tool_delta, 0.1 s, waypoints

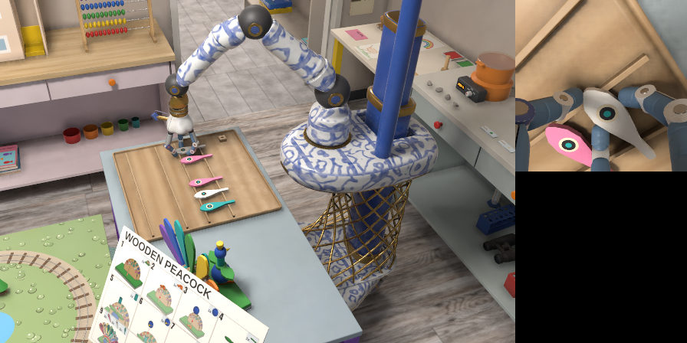R -235 1118 1526, 0 100 0, 76 0 65, 37, tips 0 -27 147, 24 13 147, -23 12 146. Base. Camera 1140, 1 62 78, 100 -2 0

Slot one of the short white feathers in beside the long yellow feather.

R500500500501500500484t500505498i491495497m507497498 B500499500
